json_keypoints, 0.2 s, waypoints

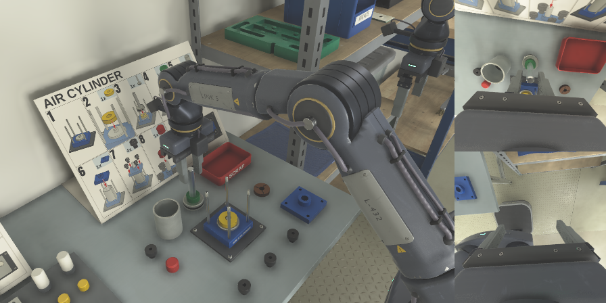R 329 -235 207, 0 0 -100, 0 -100 0, 110. L 616 189 100, 0 0 -100, 0 -100 0, 33. Base. Camera 141 588 650, 53 -58 -62, -74 -67 -1
{"right": {"points": [329.1, -235.2, 326.5, 328.9, -170.2, 206.5, 328.9, -300.2, 206.5]}, "left": {"points": [615.8, 188.6, 220.4, 616.4, 162.4, 100.4, 616.2, 214.9, 100.4]}, "base": [0.0, 0.0, 0.000]}

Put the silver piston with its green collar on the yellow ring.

{"right": {"points": [329.0, -235.2, 326.5, 328.8, -170.3, 206.5, 328.8, -300.3, 206.6]}, "left": {"points": [615.5, 188.1, 220.5, 616.2, 178.5, 100.5, 616.1, 198.5, 100.5]}, "base": [-0.1, 0.0, 0.000]}
